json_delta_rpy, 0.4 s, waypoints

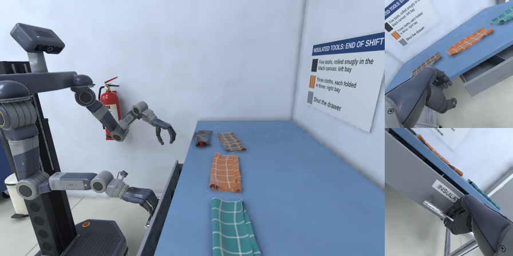R 565 -193 714, 42 0 -91, 91 1 42, 0, tips 15 42 123, 21 55 124, 4 55 124, -12 59 121, -28 59 109. L 550 153 881, 17 -14 -98, -99 0 -17, 34, tips 14 -23 124, 21 -71 125, 4 -72 125, -13 -72 122, -27 -74 109. Base. Camera 825 -865 1282, -12 95 -30, 99 11 -4

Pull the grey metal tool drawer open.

{"right": {"position": {"x": -158.1, "y": -0.7, "z": 0.5}, "rotation": {"roll": 0.2, "pitch": -0.1, "yaw": -0.2}, "thumb": {"thumb_x": 1.9, "thumb_y": 16.7, "thumb_z": -7.0}, "index": {"index_x": -0.9, "index_y": -9.8, "index_z": -4.0}, "middle": {"middle_x": 0.3, "middle_y": -3.7, "middle_z": -1.8}, "ring": {"ring_x": -0.2, "ring_y": -1.3, "ring_z": -0.6}, "little": {"little_x": 1.0, "little_y": -3.0, "little_z": -1.0}}, "left": {"position": {"x": -1.1, "y": 0.0, "z": 0.4}, "rotation": {"roll": 0.0, "pitch": -0.1, "yaw": 0.0}, "thumb": {"thumb_x": 0.1, "thumb_y": 0.3, "thumb_z": 0.0}, "index": {"index_x": 0.0, "index_y": -0.1, "index_z": 0.0}, "middle": {"middle_x": 0.0, "middle_y": 0.7, "middle_z": -0.1}, "ring": {"ring_x": 0.0, "ring_y": -0.1, "ring_z": 0.0}, "little": {"little_x": 0.0, "little_y": 0.2, "little_z": 0.0}}, "base": {"forward": 0.2, "left": 0.1, "turn_left": 0.0}}
